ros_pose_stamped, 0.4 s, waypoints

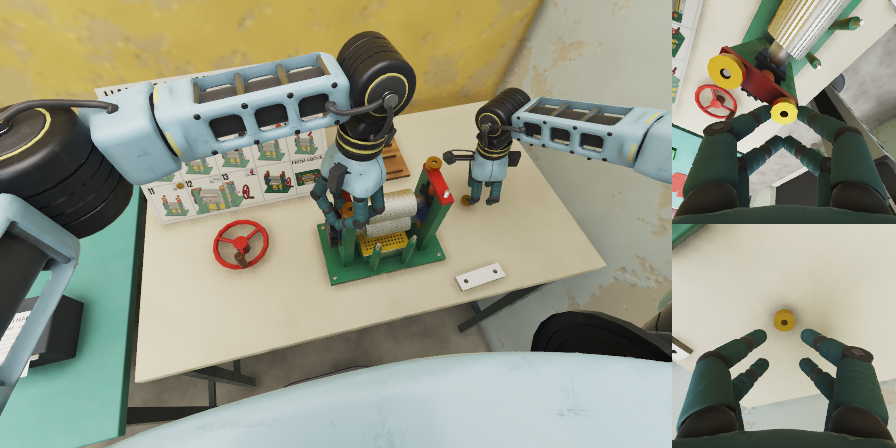R 458 -442 54, -8 -19 -98, 92 -40 0, 34, tips 19 -25 131, 19 25 131, -19 25 131, -19 -26 131. L 366 -89 228, -11 15 -98, -78 -62 -1, 20, tips 18 18 131, 19 -18 131, -19 -7 127, -19 5 127. Base. Camera 119 -18 650, 48 -11 -87, -23 -97 0
right_pose: {position: {x: 0.4579, y: -0.4421, z: 0.0539}, orientation: {x: 0.831, y: 0.546, z: -0.087, w: 0.057}}
right_gripper: {position: 0.0344}
right_thumb: {thumb_x: 0.0185, thumb_y: -0.0254, thumb_z: 0.1307}
right_index: {index_x: 0.0186, index_y: 0.0252, index_z: 0.1310}
right_middle: {middle_x: -0.0186, middle_y: 0.0255, middle_z: 0.1309}
right_ring: {ring_x: -0.0186, ring_y: -0.0256, ring_z: 0.1307}
left_pose: {position: {x: 0.3664, y: -0.0889, z: 0.2282}, orientation: {x: -0.896, y: 0.433, z: 0.085, w: 0.045}}
left_gripper: {position: 0.0202}
left_thumb: {thumb_x: 0.0181, thumb_y: 0.0182, thumb_z: 0.1306}
left_index: {index_x: 0.0186, index_y: -0.0182, index_z: 0.1312}
left_middle: {middle_x: -0.0186, middle_y: -0.0072, middle_z: 0.1273}
left_ring: {ring_x: -0.0186, ring_y: 0.0053, ring_z: 0.1268}
base: {forward: 0.0000, left: 0.0000, turn_left: 0.000}

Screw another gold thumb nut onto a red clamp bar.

right_pose: {position: {x: 0.4580, y: -0.4423, z: 0.0536}, orientation: {x: 0.831, y: 0.546, z: -0.087, w: 0.057}}
right_gripper: {position: 0.0346}
right_thumb: {thumb_x: 0.0185, thumb_y: -0.0255, thumb_z: 0.1307}
right_index: {index_x: 0.0186, index_y: 0.0254, index_z: 0.1310}
right_middle: {middle_x: -0.0186, middle_y: 0.0260, middle_z: 0.1308}
right_ring: {ring_x: -0.0186, ring_y: -0.0257, ring_z: 0.1306}
left_pose: {position: {x: 0.3846, y: -0.0870, z: 0.2276}, orientation: {x: -0.548, y: 0.831, z: 0.054, w: 0.080}}
left_gripper: {position: 0.0055}
left_thumb: {thumb_x: 0.0181, thumb_y: 0.0082, thumb_z: 0.1276}
left_index: {index_x: 0.0186, index_y: -0.0003, index_z: 0.1242}
left_middle: {middle_x: -0.0186, middle_y: -0.0032, middle_z: 0.1253}
left_ring: {ring_x: -0.0186, ring_y: 0.0010, ring_z: 0.1248}
